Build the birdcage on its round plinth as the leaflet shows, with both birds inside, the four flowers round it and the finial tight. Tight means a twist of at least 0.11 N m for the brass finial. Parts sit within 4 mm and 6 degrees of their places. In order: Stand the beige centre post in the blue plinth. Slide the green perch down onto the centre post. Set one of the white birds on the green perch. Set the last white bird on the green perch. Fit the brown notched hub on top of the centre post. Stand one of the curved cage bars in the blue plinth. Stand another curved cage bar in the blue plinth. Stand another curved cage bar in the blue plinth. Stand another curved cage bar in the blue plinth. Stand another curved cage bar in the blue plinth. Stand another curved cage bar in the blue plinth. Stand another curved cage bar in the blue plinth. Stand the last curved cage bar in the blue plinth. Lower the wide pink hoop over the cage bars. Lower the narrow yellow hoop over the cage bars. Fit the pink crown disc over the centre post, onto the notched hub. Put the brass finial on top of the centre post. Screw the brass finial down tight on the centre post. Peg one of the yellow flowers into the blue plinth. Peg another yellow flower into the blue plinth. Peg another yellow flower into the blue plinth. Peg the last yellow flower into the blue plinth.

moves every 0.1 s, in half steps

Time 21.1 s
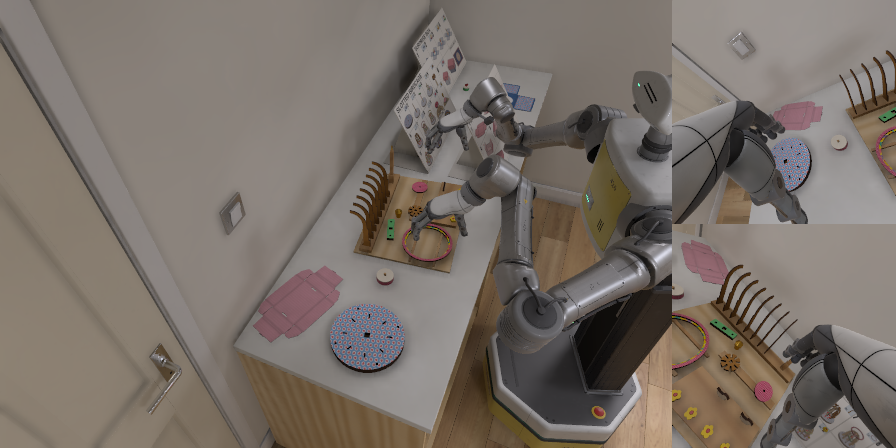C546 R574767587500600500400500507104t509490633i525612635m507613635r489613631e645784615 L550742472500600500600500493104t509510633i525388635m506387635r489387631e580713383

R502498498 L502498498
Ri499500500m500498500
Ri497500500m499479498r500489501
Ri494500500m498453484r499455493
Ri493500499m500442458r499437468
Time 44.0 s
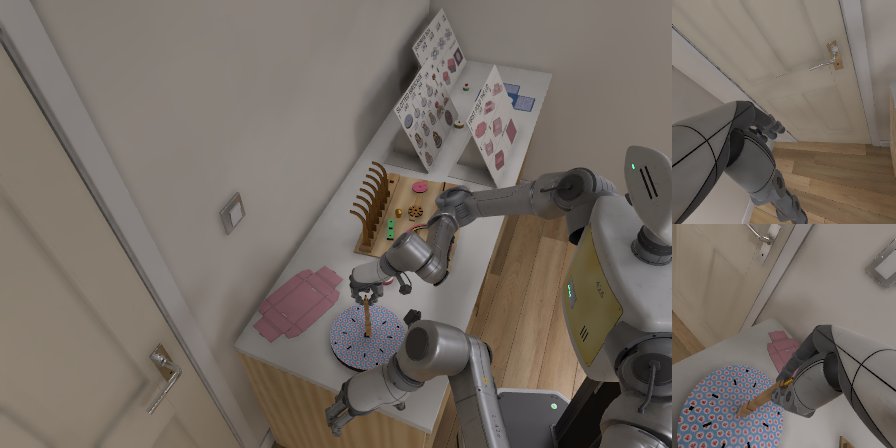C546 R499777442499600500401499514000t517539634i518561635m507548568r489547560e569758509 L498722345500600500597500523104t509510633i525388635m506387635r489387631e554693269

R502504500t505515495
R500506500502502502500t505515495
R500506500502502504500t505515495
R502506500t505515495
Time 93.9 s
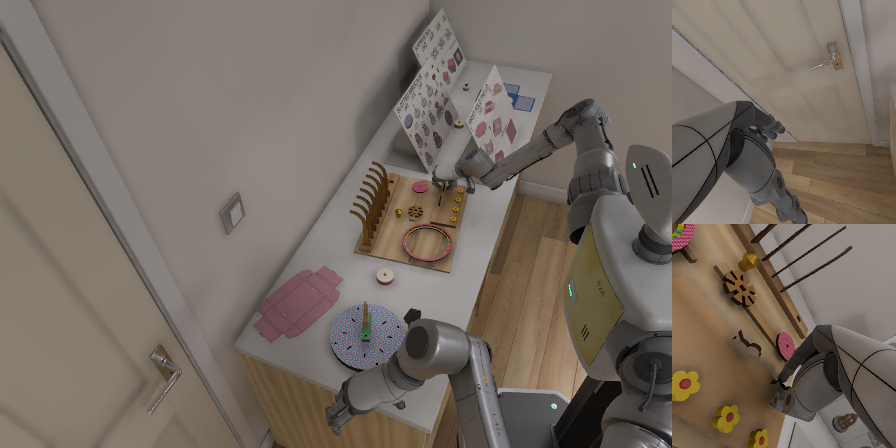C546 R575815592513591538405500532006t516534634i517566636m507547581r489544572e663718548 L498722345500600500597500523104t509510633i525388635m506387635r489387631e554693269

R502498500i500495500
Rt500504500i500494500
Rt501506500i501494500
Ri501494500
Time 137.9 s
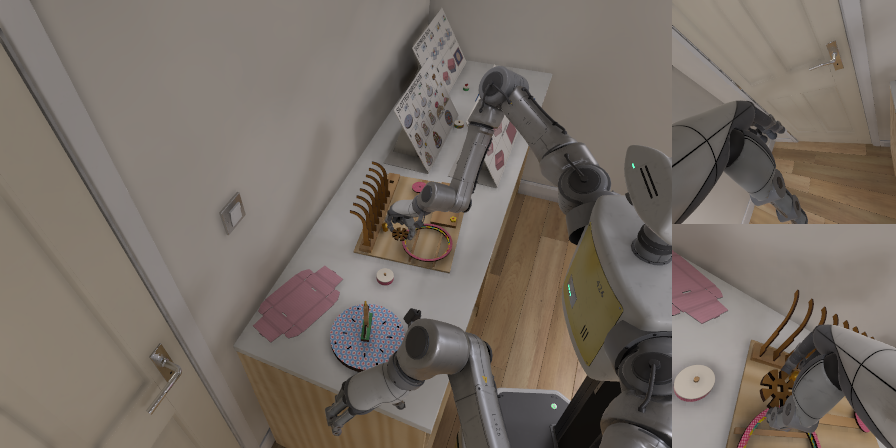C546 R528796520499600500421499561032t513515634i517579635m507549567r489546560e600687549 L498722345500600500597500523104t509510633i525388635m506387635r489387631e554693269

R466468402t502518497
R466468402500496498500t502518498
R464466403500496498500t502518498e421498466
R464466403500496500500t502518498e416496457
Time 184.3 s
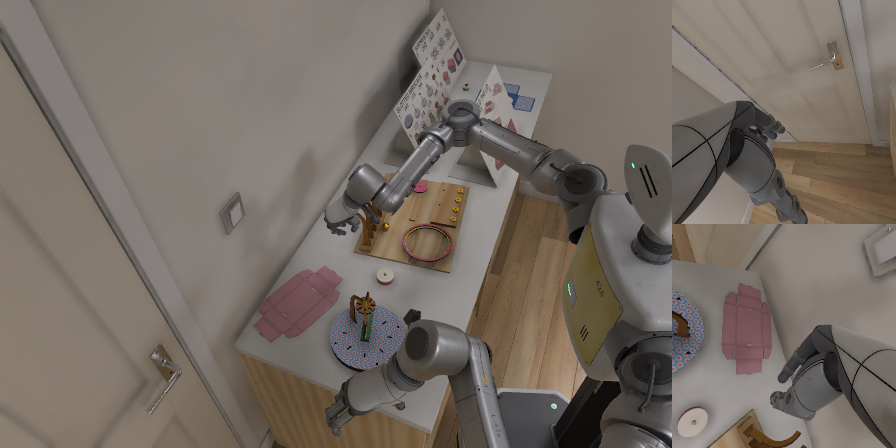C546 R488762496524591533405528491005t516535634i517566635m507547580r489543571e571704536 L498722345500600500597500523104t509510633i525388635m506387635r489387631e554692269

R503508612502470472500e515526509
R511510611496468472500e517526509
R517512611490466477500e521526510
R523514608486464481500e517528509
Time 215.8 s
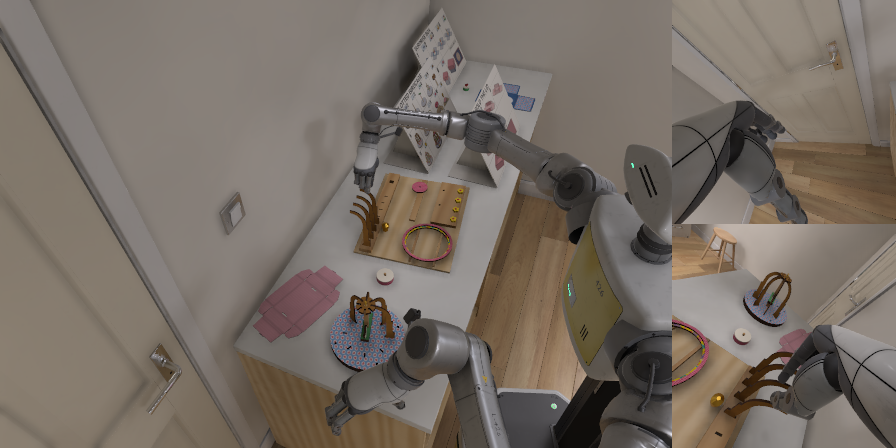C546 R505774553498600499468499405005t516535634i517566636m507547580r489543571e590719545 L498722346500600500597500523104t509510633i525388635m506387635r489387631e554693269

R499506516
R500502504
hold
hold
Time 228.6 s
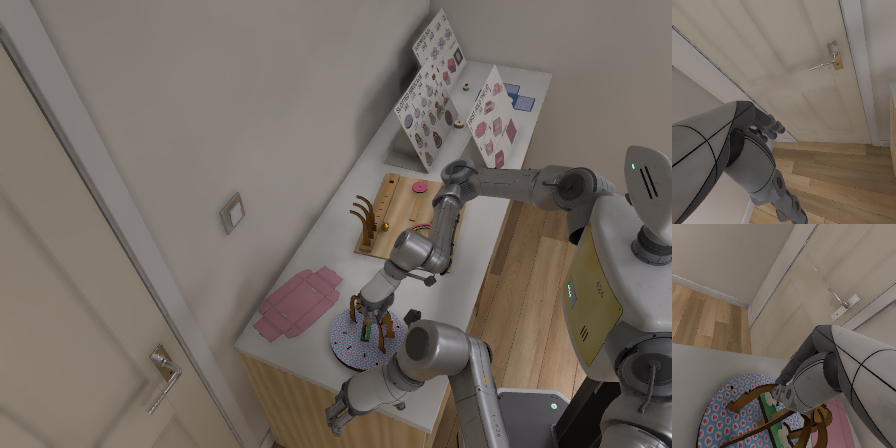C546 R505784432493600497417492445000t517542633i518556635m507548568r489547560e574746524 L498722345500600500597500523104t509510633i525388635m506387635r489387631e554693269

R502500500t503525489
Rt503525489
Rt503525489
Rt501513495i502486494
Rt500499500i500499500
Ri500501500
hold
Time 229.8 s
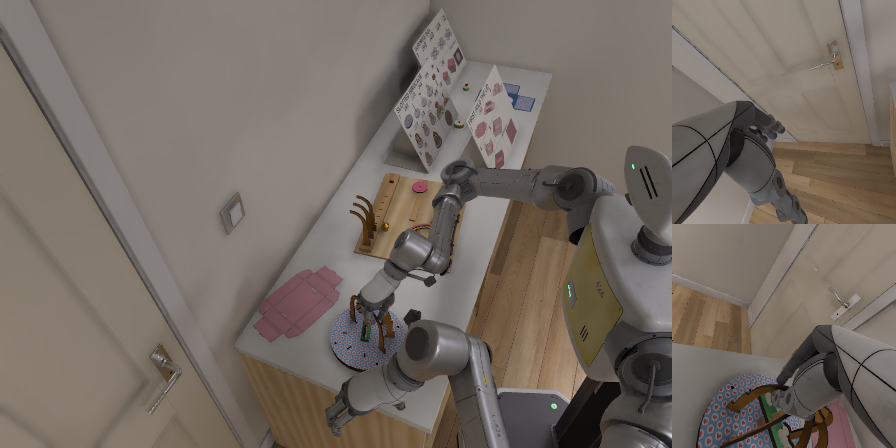C546 R505784432493600497417492445002t516536634i518562635m507548569r489547561e574746524 L498722345500600500597500523104t509510633i525388635m506387635r489387631e554693269

Rt500498501m500499505r500499506
R502496500m499499507r500499506
R502490500t500501500m499500506r500499505
R502480502t500501500r500498504
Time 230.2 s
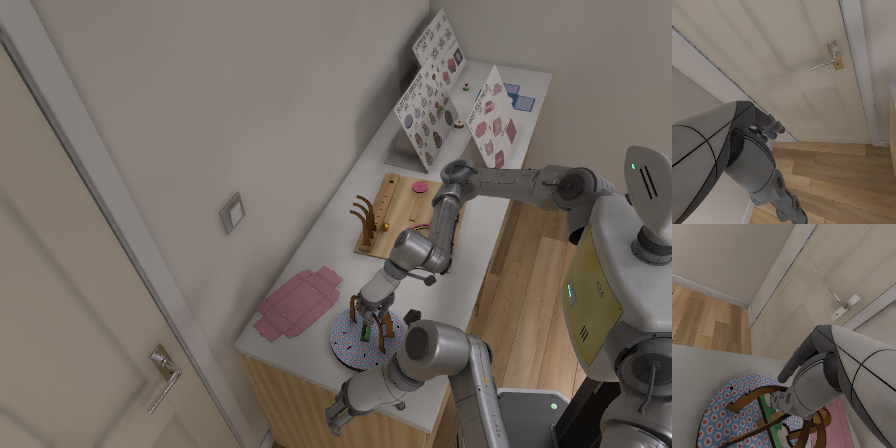C546 R505782432493600497417492445006t516534634i517566636m506547578r489544570e574746524 L498722345500600500597500523104t509510633i525388635m506387635r489387631e554693269

R502470502r500499502
R503460514500496500500
R501450538500490500500
R499452566500486500500
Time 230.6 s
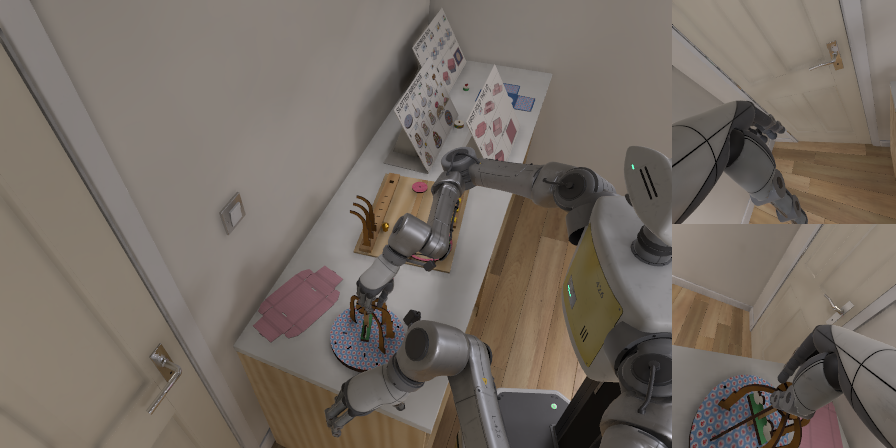C546 R505773438493600497420492441005t516535634i517566636m506547580r489543571e574739529 L498723345500600500597500523104t509510633i525388635m506387635r489387631e554693269

R501468588502484498500
R500482600502482498500
R498494602500482498500
R496500603502484498500
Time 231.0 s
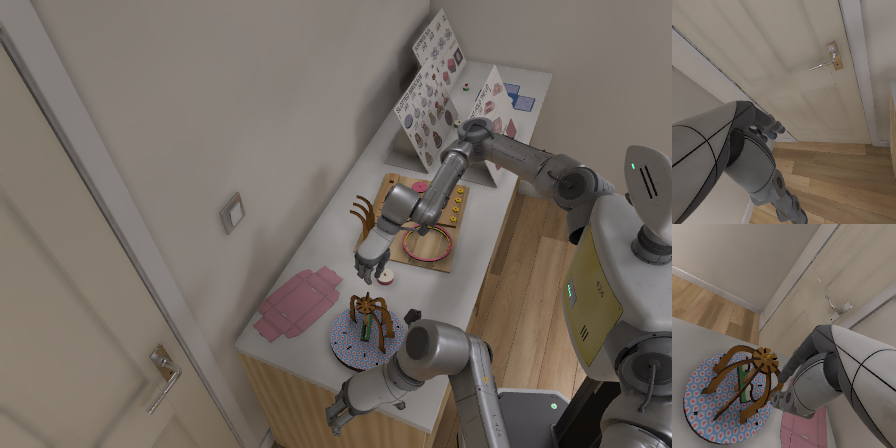C546 R505771460494600497428494431005t516535634i517566636m506547580r489543571e585723541 L498722345500600500597500523104t509510633i525388635m506387635r489387631e554693269

R496500603502484498500
R498500602502484498500
R498500602502484498500
R498500602502482498500
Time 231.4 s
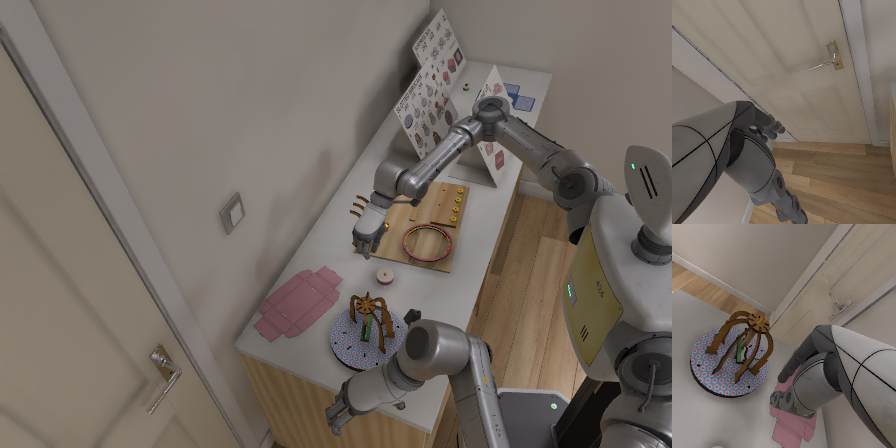C546 R504771483496600498438495422005t516535634i517566636m506547580r489543571e595710548 L498722345500600500597500523104t509510633i525388635m506387635r489387631e554693269

R500500602502482498500
R500502600502482498500
R498502600504482498500
R498502600504482498500
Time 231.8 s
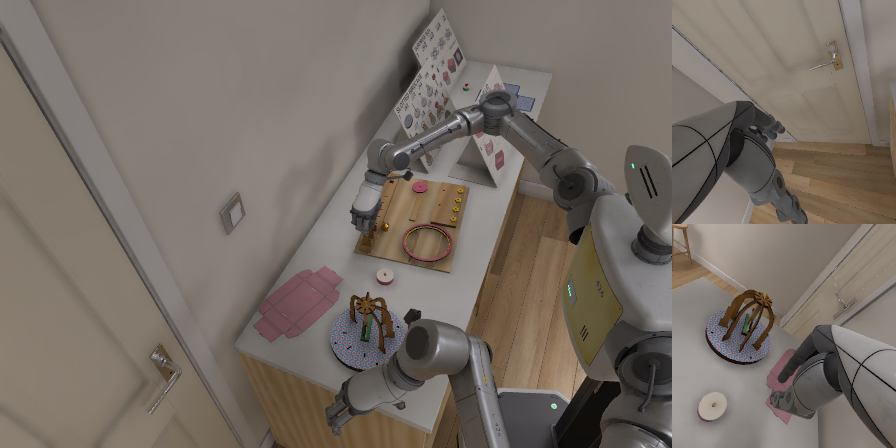C546 R503772503497600498447497415005t516535634i517566636m506547580r489543571e599706549 L498722345500600500597500523104t509510633i525388635m506387635r489387631e554693269

R500500600504482498500
R500502600504482498500e481508493
R500502598504484498500e477506492
R500504592504484498500
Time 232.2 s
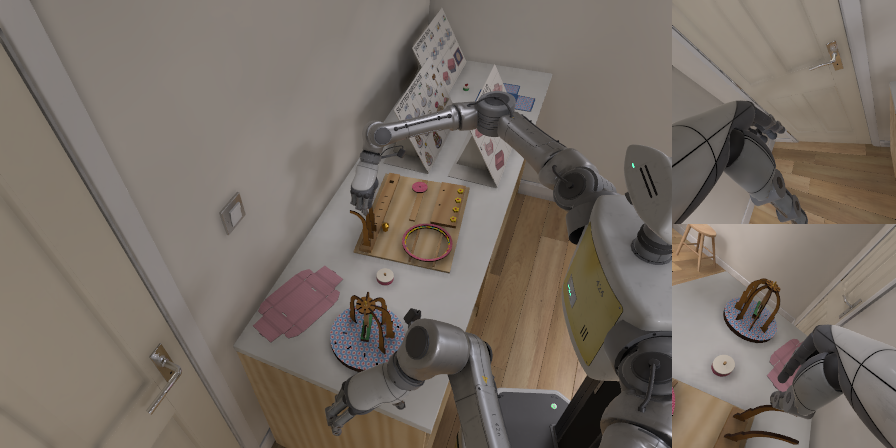C546 R503772528497600499460498408005t516535634i517566636m506547580r489543571e597707549 L498722345500600500597500523104t509510633i525388635m506387635r489387631e554693269

R499504586504484498500
R500504574504488498500
R501506558504492498500
R501508542
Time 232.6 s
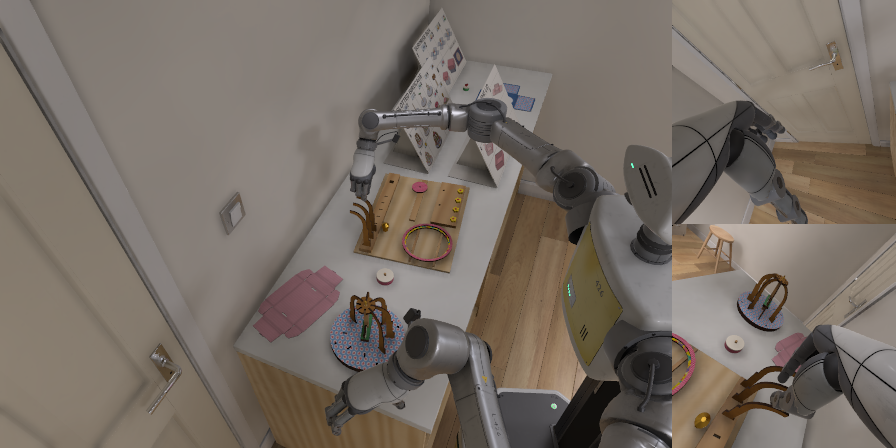C546 R502774544498600500468499405005t516535634i517566636m506547580r489543571e592710547 L498722346500600500597500523104t509510633i525388635m506387635r489387631e554693269

R502510528
R501510514
R502504504502500500500
hold
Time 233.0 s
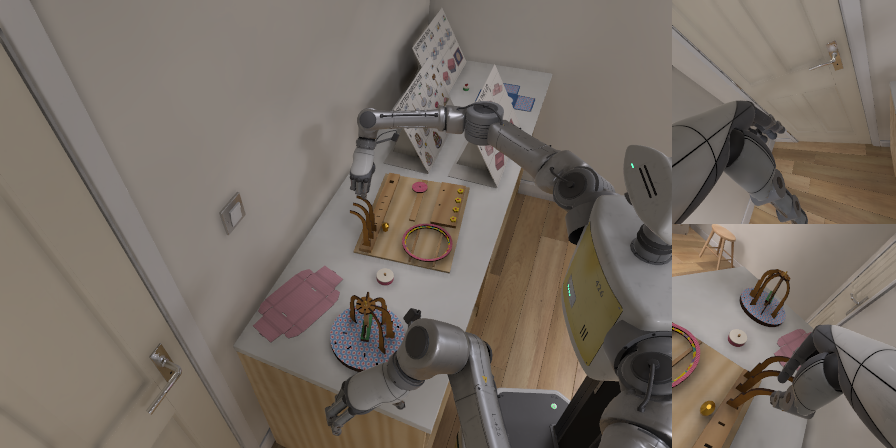C546 R502776547498600500468500405005t516535634i517566636m506547580r489543571e589712545 L498722345500600500597500523104t509510633i525388635m506387635r489387631e554693269

hold
hold
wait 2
R500496496
hold
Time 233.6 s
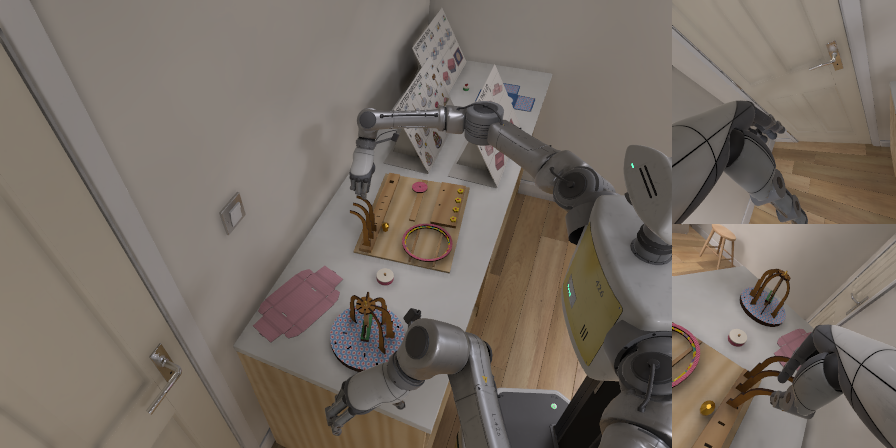C546 R502775547498600501468500405005t516535634i517566636m506547580r489543571e589712545 L498722345500600500597500523104t509510633i525388635m506387635r489387631e554693269

R502496496
hold
R504496498
R504500498
R502514498
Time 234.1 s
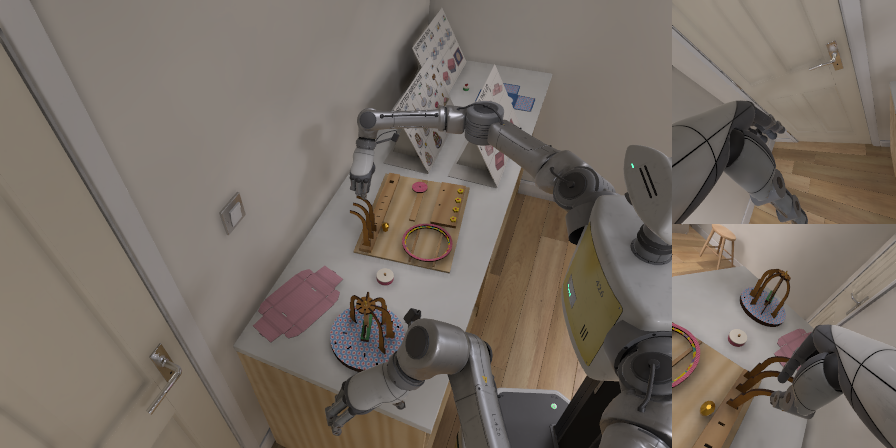C546 R502775547498600501468500405005t516535634i517566636m506547580r489543571e589712546 L498722345500600500597500523104t509510633i525388635m506387635r489387631e554693269

R502528498
R502530498
R502526498500498500500
R502514498
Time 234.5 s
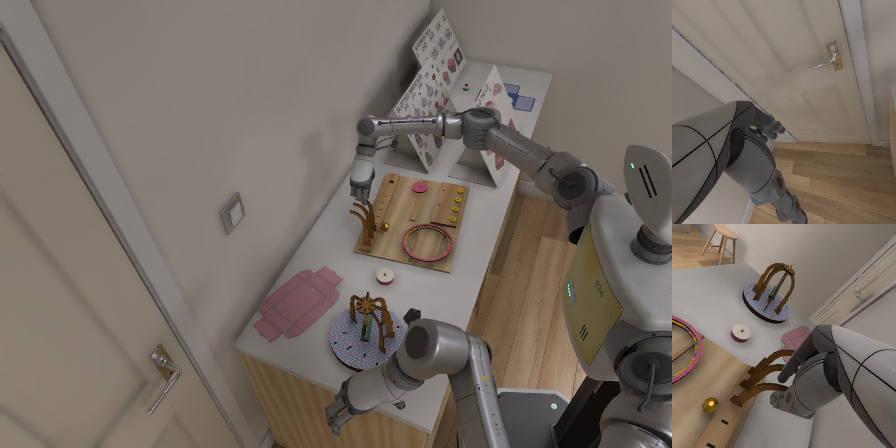C546 R502783547499600500469500405005t516535634i517566636m506547580r489543571e588716544 L498722346500600500597500523104t509510633i525388635m506387635r489387631e554693269

hold
hold
Rt500502500i500498500
Rt501505500i500494500
Rt501505500
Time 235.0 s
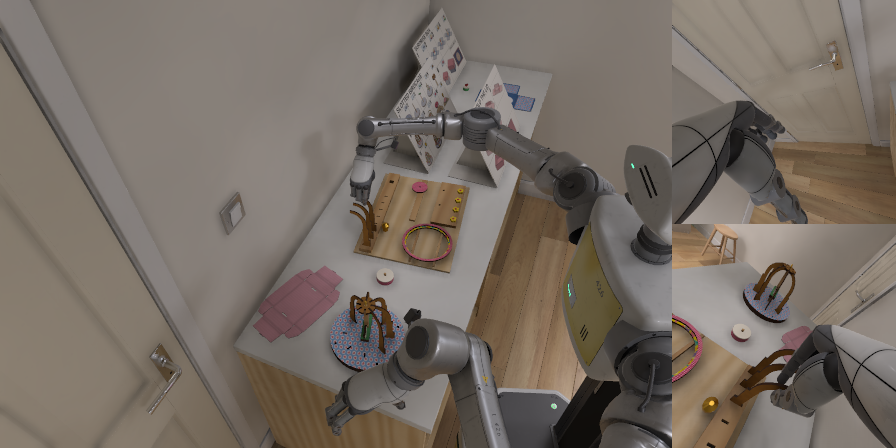C546 R502783547498600501469500405003t516537634i517564636m506547580r489543571e588716544 L498722345500600500597500523104t509510633i525388635m506387635r489387631e554693269

Rt501505500i501494500
Rt501505500i501494500
Rt501504500i501495500
Rt501504499i501494498
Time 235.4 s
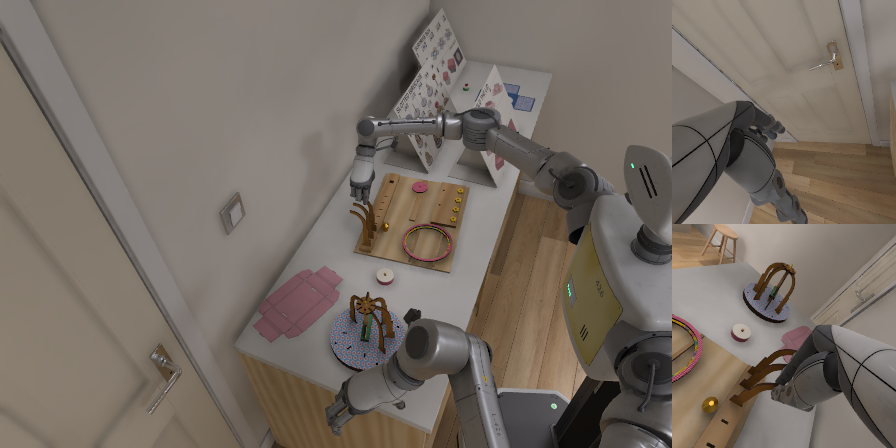C546 R502783547498600501469500405000t517541635i518558636m506547580r489543571e588716544 L498722345500600500597500523104t509510633i525388635m506387635r489387631e554693269

Rt501515494i502484493m500500498r500500498
Rt503526488i504476488m500500496r500500497
Rt504531486i505476487r500500497
Rt504530486m501500497r500500497
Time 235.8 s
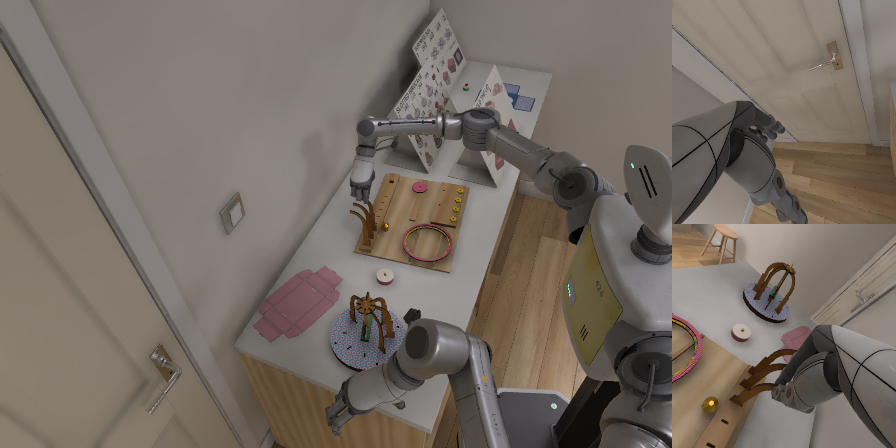C546 R502783547498600500469500405000t517542634i518556635m506547576r489543568e588716544 L498722345500600500597500523104t509510633i525388635m506387635r489387631e554693269

Rt503528487i505475486m501500497r500500497
Rt503527488m500500497r500500497
R504490498t503526488i505473487m500500497r500501497
R504482498t503526488i505474487m500500497r500501497
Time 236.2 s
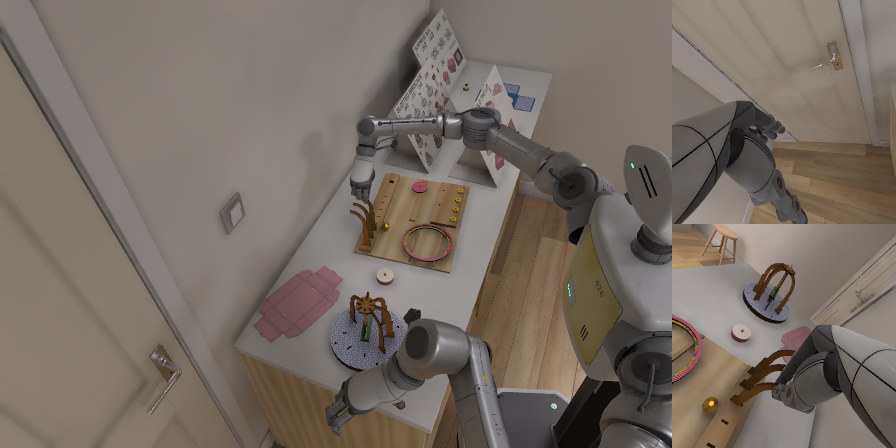C546 R502782547498600501469500405000t517543634i518557635m507547572r489544564e588716544 L498722345500600500597500523104t509510633i525388635m506387635r489387631e554693269

R502478498t503527488m500500497r500501497
R502476498t503526488m500500497r500501497e494486498
R502478496t503526488m500501497
R504482496t503526488r500501499
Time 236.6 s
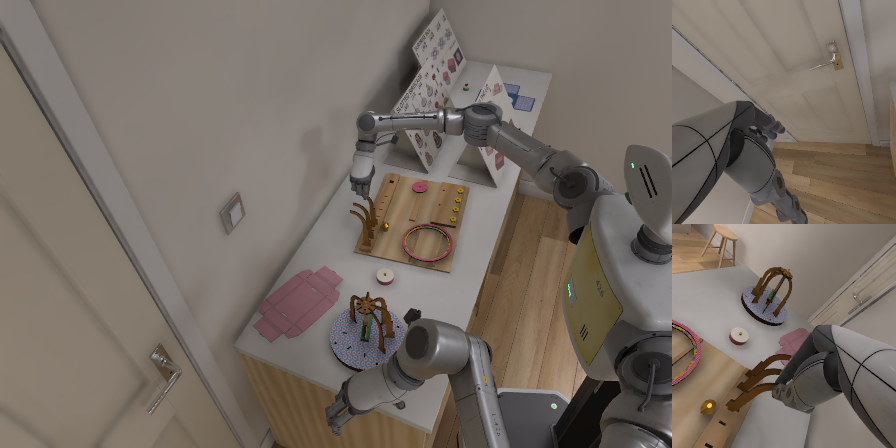C546 R502778547498600501469500405000t517543634i518557635m507548569r489545561e589713545 L498722345500600500597500523104t509510633i525388635m506387635r489387631e554692269

R502488498t503526488i505473486r500502499
Rt503526488
Rt503526488
Rt503526488
R504494498t503526488
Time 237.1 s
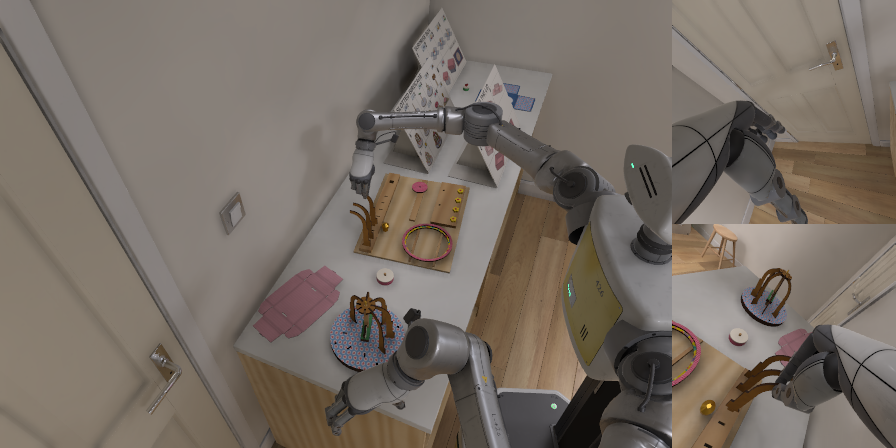C546 R502777547498600501469500405000t517543634i518557635m507549568r489547560e589712545 L498722345500600500597500523104t509510633i525388635m506387635r489387631e554693269

R504480498t503526488
R504460498t503526488
R502434498t503526488
R502412496t503526488
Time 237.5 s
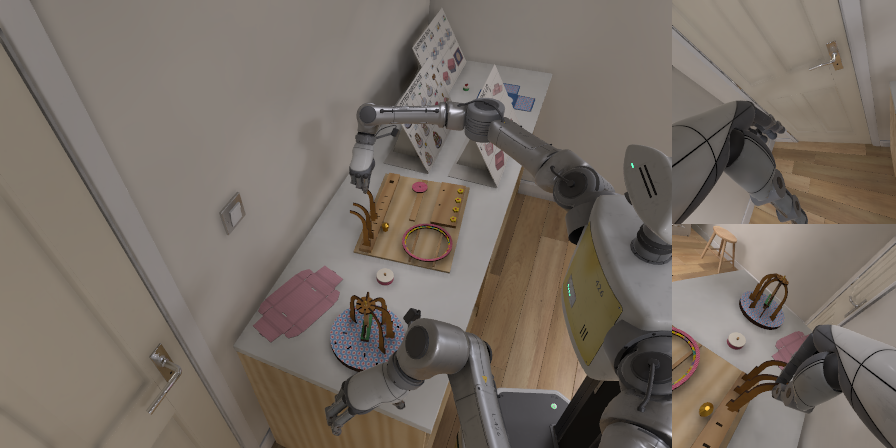C546 R502769547498600501469500405000t517543634i518557635m507549568r489547560e590709546 L498722346500600500597500523104t509510633i525388635m506387635r489387631e554693269

R504398496t503526488
R502390496t503526488e492454501
R497392490t503526488e487454493
R495398482500504500500t503526488
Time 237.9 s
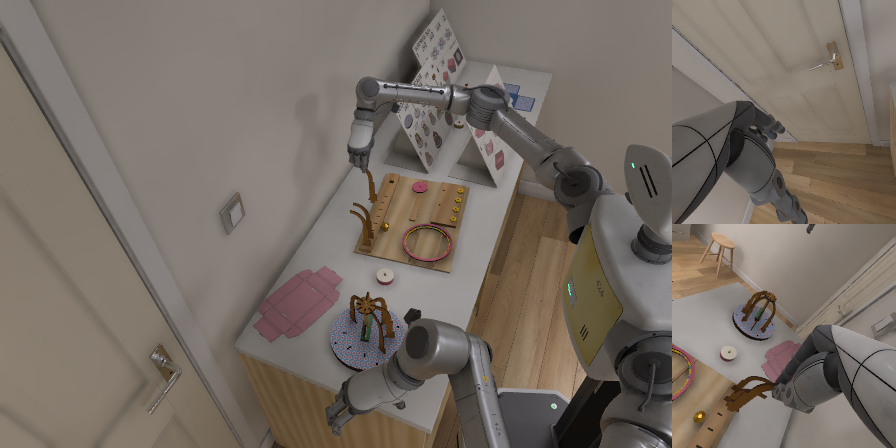C546 R502746546498600501469500405000t517543634i518557635m507549568r489547560e590698546 L498722345500600500597500523104t509510633i525388635m506387635r489387631e554692269

R487418469500512500500t503526488
R478442456498520500500t503526488
R464468433498528502500t503526488
R455492415498534504500t503526488
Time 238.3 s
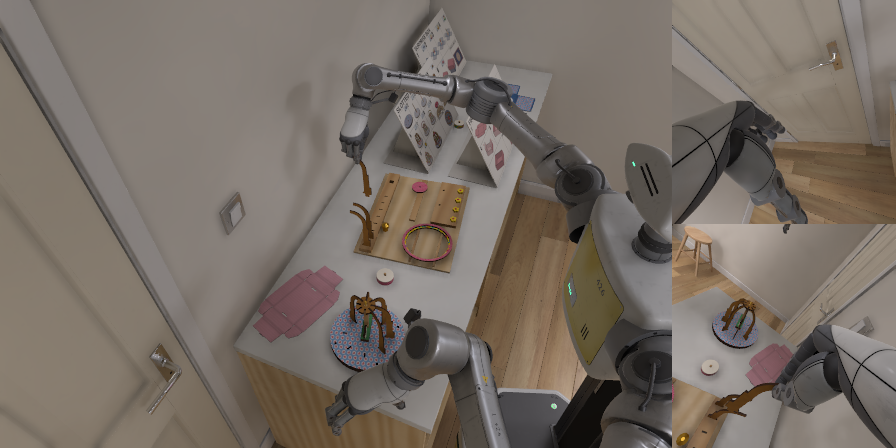C546 R496733536498600501455500411000t517543634i518557635m507549568r489547560e590694546 L498722345500600500597500523104t509510633i525388635m506387635r489387631e554692269

R452514408500538504500t503526488e500504498
R452526406500538506500t503526488
R452530406498538506500t503526488
R454532407498538506500t503526488
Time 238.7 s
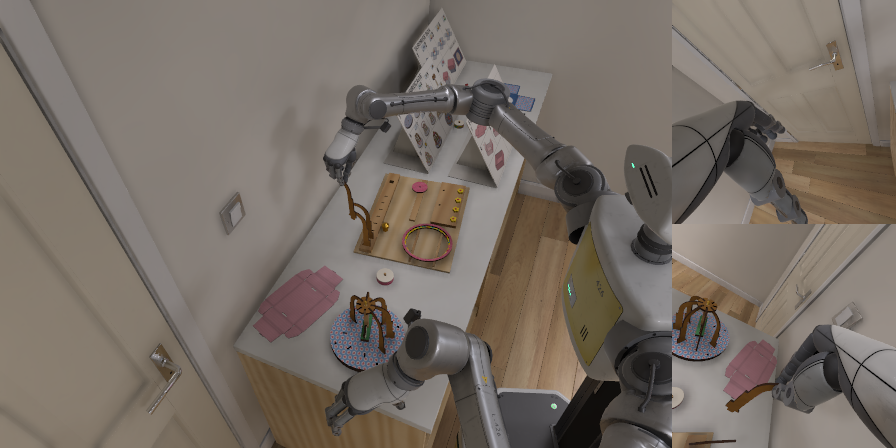C546 R485737517496600502431499427000t517543634i518557635m507549568r489547560e588695546 L498722345500600500597500523104t509510633i525388635m506387635r489387631e554692269

R458532405500538506500t503526488
R464532401500538506500t503526488
R474532398500538506500t503526488
R485532395502536506500t503526488
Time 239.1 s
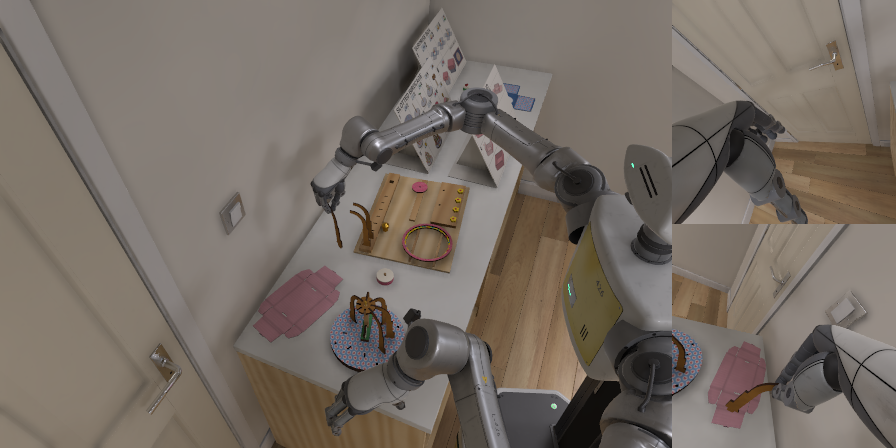C546 R476744496495600504413497450000t517543634i518557635m507549568r489547560e581700542 L498722345500600500597500523104t509510633i525388635m506387635r489387631e554692269

R499532392502536506500t503526488
R509530391502538506500t503526488
R519528394502538504500t503526488
R526526396502538504500t503526488e442542453
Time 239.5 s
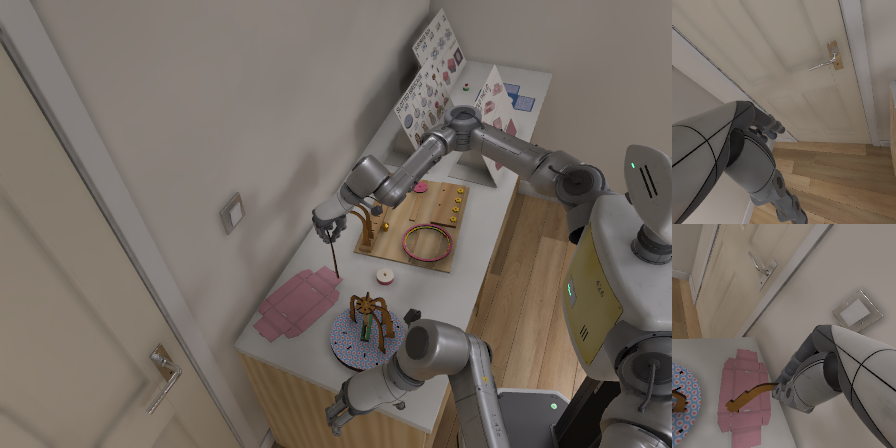C546 R477751473494600507403495477000t517543634i518557635m507549568r489547560e571710535 L498722345500600500597500523104t509510633i525388635m506387635r489387631e554692269

R530524395502538504500t503526488
R532524397502536502500t503526488
R530522403502534502500t503526488
R527522412504530502500t503526488
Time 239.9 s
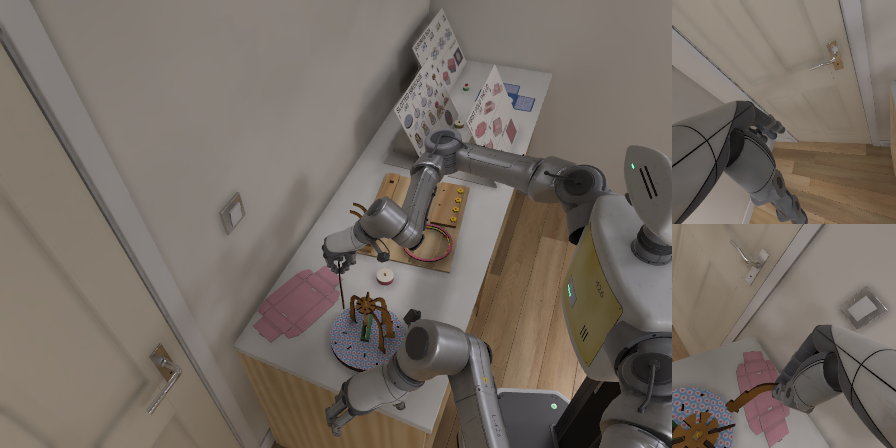C546 R482756453493599509400493501000t517543634i518557635m507549568r489547560e557719522 L498722345500600500597500523104t509510633i525388635m506387635r489387631e554692269

R527520415504522500500t502526488
R527522415502514500500t502526488e452524424
R531526411t502526488
R535532411t502526488
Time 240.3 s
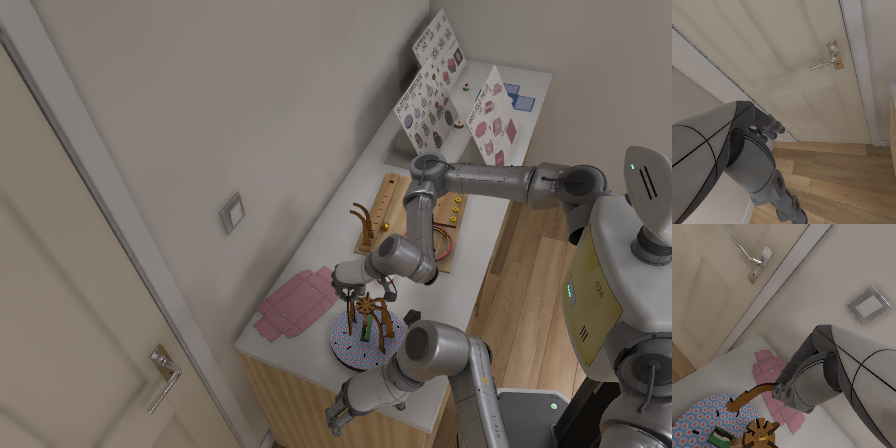C546 R489761431494599512402492516000t517543634i518557635m507549568r489547560e547726505 L498722345500600500597500523104t509510633i525388635m506387635r489387631e554693269

R536546429502500498500t502526488
R535558457t502526488
R526556496t502526488
R516548527t502526488e522520526
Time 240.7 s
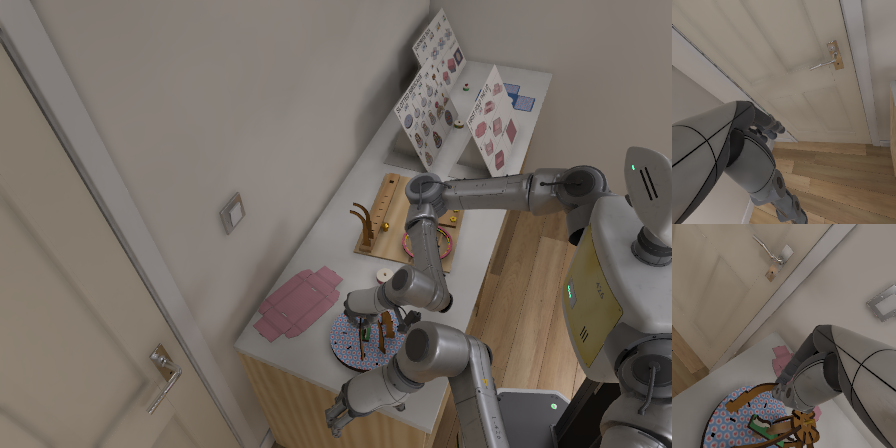C546 R495773421495599513402493516000t517543634i518557635m507549568r489547560e546735497 L498723345500600500597500523104t509510633i525388635m506387635r489387631e554693269

R511534535t502526488
R506520528t502526488
R503510514t502526488
R502502504t502526488
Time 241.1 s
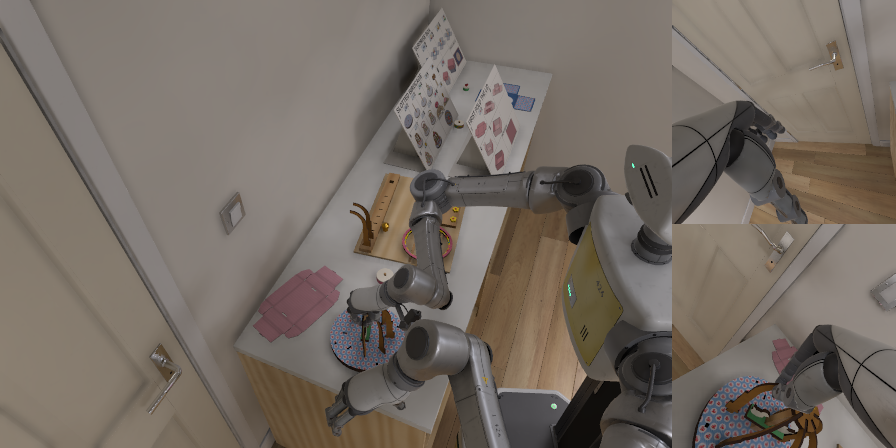C546 R496779427495599513402493516000t517543634i518557635m507549568r489547560e549736502 L498722345500600500597500523104t509510633i525388635m506387635r489387631e554692269

Rt502526488
Rt502526488
Rt502526488
Rt502526488
R502498504t502526488
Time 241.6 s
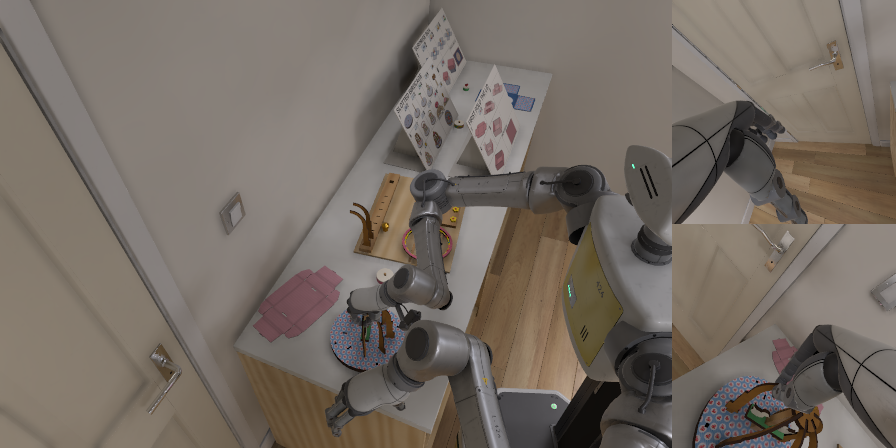C546 R496779427495599513402493516000t517543634i518557635m507549568r489547560e549736502 L498722345500600500597500523104t509510633i525388635m506387635r489387631e554692269

Rt502526488
Rt502526488
Rt502526488
Rt502526488
Rt502526488
R504500502500500502500t502526488
R504502502500500504500t502526488
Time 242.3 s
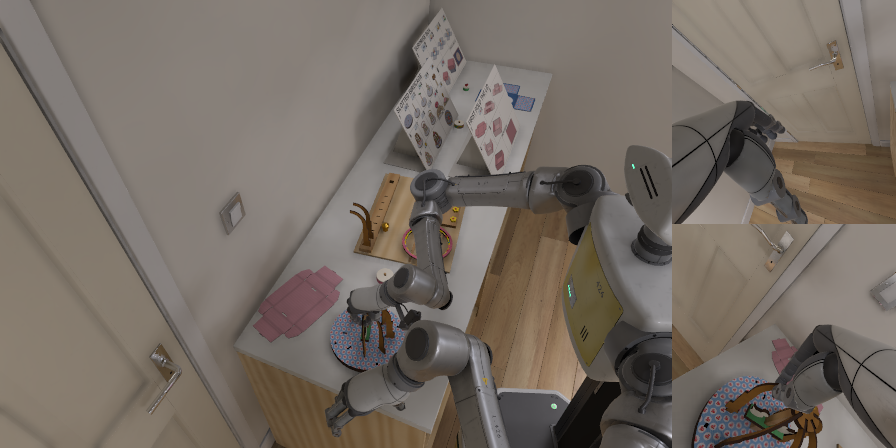C546 R497779427494599513402492516000t517543634i518557635m507549568r489547560e550736502 L498722345500600500597500523104t509510633i525388635m506387635r489387631e554692269

R504502502t502526488
R504502502t502526488
R502504502t502526488
R502504502t502526488
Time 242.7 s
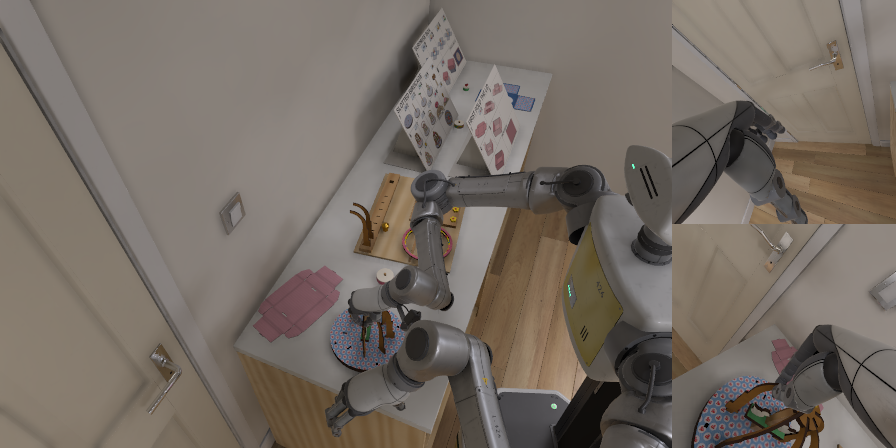C546 R497780427493599513402491516000t517543634i518557635m507549568r489547560e550737502 L498722345500600500597500523104t509510633i525388635m506387635r489387631e554692269

R502504502t502526488
R502506502t502526488
R502506502t502526488
R502504502t502526488
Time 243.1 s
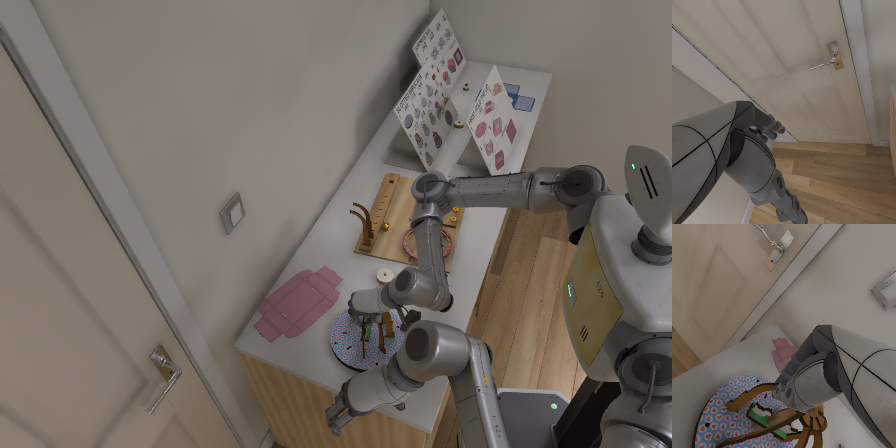C546 R497781427493599513402491516000t517543634i518557635m507549568r489547560e550738502 L498722345500600500597500523104t509510633i525388635m506387635r489387631e554692269

R504504504498500500500t502526488
R504502506496500500500t502526488
R503498508494500502500t502526488
R503498510494500502500t502526488
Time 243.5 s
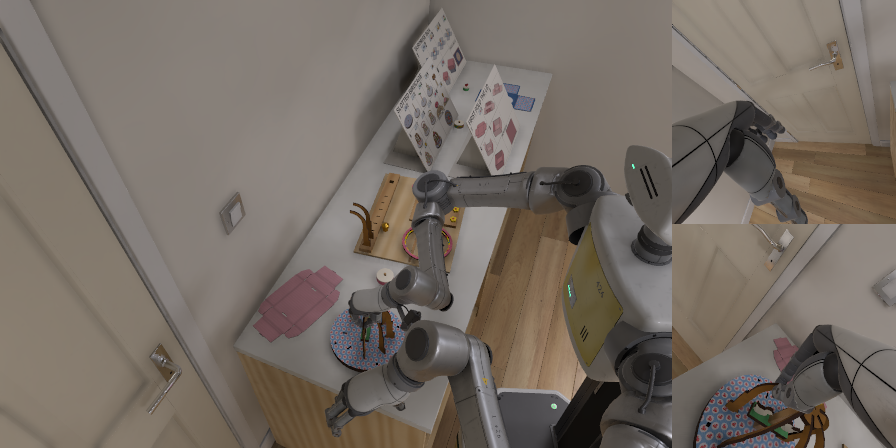C546 R497782428493599510402491516000t517543634i518557635m507549568r489547560e552739504 L498722345500600500597500523104t509510633i525388635m506387635r489387631e554692269

R503498510496500500500t502526488
Rt502526488
Rt502526488
Rt502526488
Rt502526488
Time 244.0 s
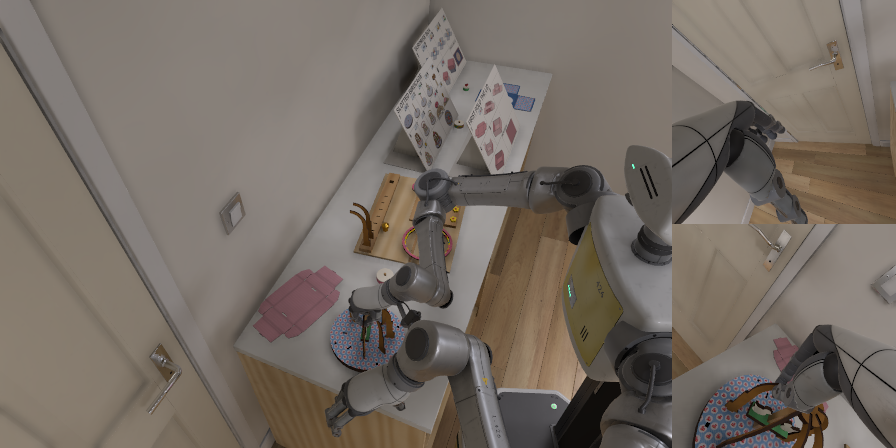C546 R497782429493599509402491516000t517543634i518557635m507549568r489547560e553739506 L498722345500600500597500523104t509510633i525388635m506387635r489387631e554692269

R502502504496500500500t502526488
R505510512492500501500t502526488
R505512516492500503500t502526488
Rt502526488
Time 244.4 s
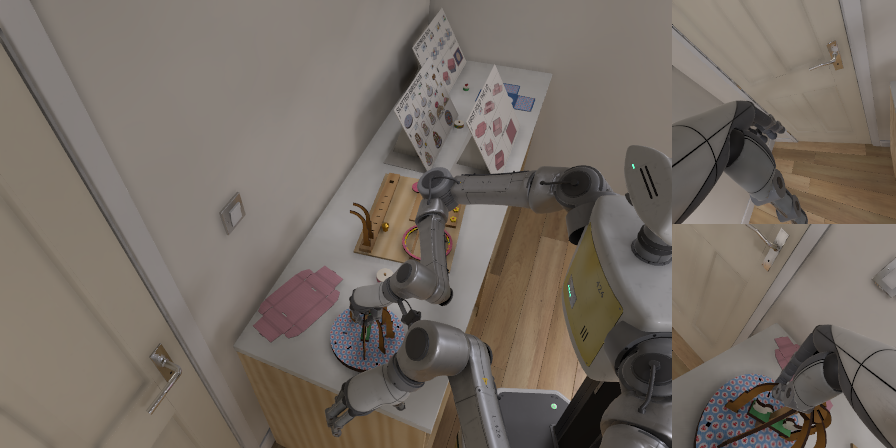C546 R497784430492600505402491517000t517543634i518557635m507549568r489547560e555740508 L498722345500600500597500523104t509510633i525388635m506387635r489387631e554692269

Rt502526488
Rt502526488
Rt502526488
Rt501513495i502486494
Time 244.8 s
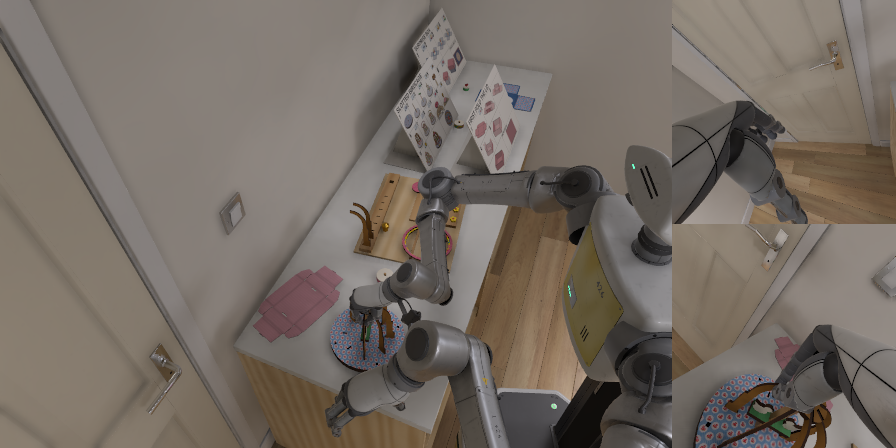C546 R497784430491600504402491517000t517543634i518557635m507549568r489547560e556740509 L498722345500600500597500523104t509510633i525388635m506387635r489387631e554692269

Rt500499500i500499500
Ri500501500
hold
Rt500500499i500501500
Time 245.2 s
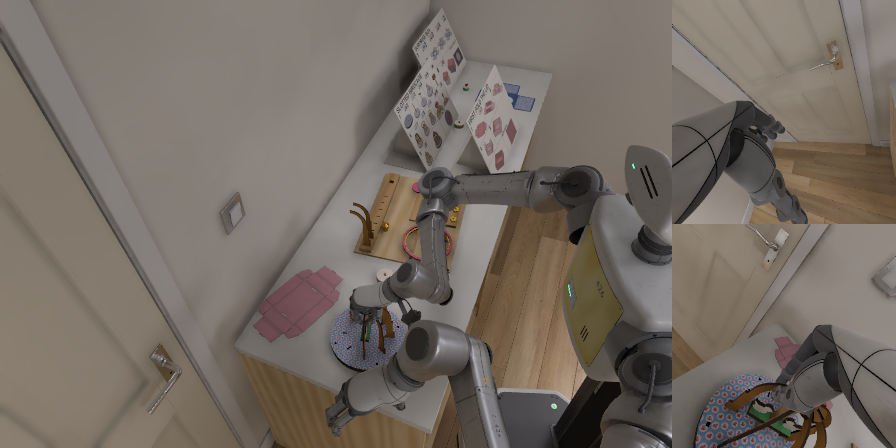C546 R497784430491600504402491517000t517541634i518559636m507549568r489547560e556740509 L498722345500600500597500523104t509510633i525388635m506387635r489387631e554692269

Rt500499500
Rt500496500i500505500m500500501r500500501
Rt499493500i499508499m500501504r500498505
Rt499494500i499507499m500500505
Rt499497501i499503500m500498507r500499506
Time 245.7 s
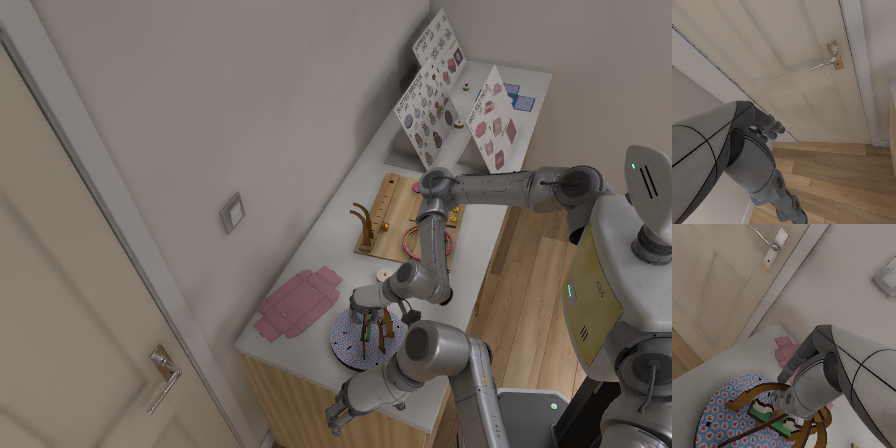C546 R497784430491600504402491517006t516535634i517566635m507549572r489545564e556740509 L498722345500600500597500523104t509510633i525388635m506387635r489387631e554692269

R502494502t500500501m500499504r500499506
R502490502r500499505
R502480502m500500502r500498504e492484501
R502470502r500499502
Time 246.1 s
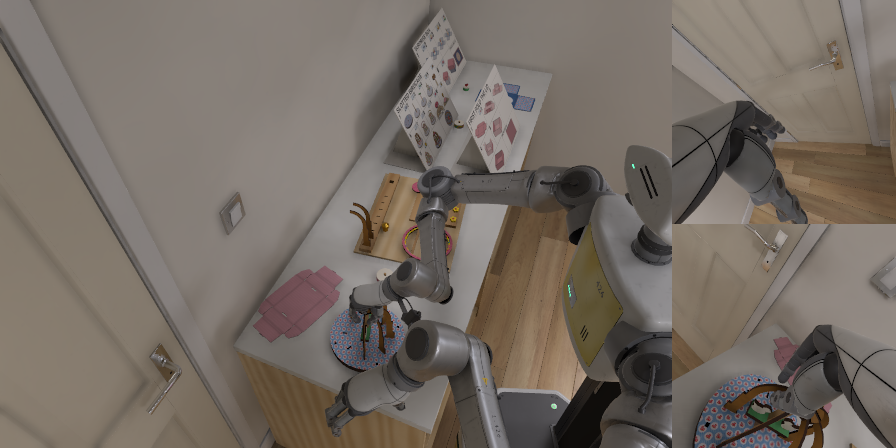C546 R497782431491600504402491517006t516535635i517566636m507548576r489544570e555739509 L498722345500600500597500523104t509510633i525388635m506387635r489387631e554692269

R499460510500494500500m499500502
R492454525498486498500m499500502
R484454549496478498500m500500502
R474460574496470498500m500500502
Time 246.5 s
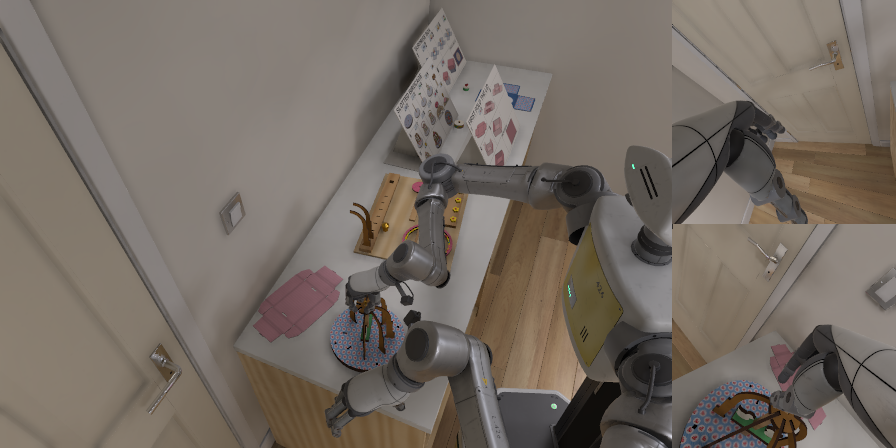C546 R495773436492600502401492507005t516535635i517566636m507547579r489543571e557731517 L498723345500600501597500523104t509510633i525388635m506387635r489387631e554692269

R467470591496466498500e555436584
R464482599496466498500m500500501
R464488601494466497500
R464492601494464497500
